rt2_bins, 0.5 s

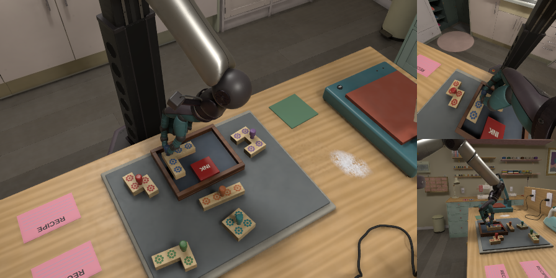R 495 -259 91, 6 -45 -89, -99 10 -12, 3, tips 16 34 124, 16 60 126, 6 45 62, -10 43 56, -22 42 51. Camera 968 -542 767, -49 42 -77, 65 76 0

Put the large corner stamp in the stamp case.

0 128 127 120 130 133 129 255 127 127 128 128 127 128 128 128 128 128 128 128 128 128 128
